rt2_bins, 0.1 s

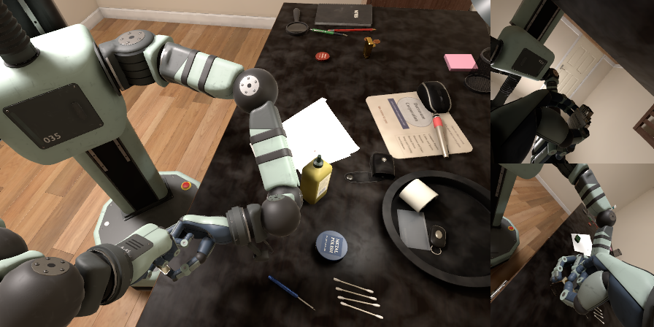R 522 93 160, 1 0 -100, -56 83 0, 0, tips 15 31 91, 16 45 92, 5 36 62, -9 34 55. L 525 101 139, 39 -92 1, 92 39 0, 31, tips 13 -18 104, 20 -61 105, 5 -61 105, -9 -36 47. Camera 739 178 603, -56 22 -80, 47 88 -9

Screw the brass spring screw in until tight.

0 128 128 128 128 128 128 255 129 131 127 129 126 127 128 128 128 128 128 127 128 128 128 128 128 128 205 128 128 128 128 128 128 128 128 128 128 128 128
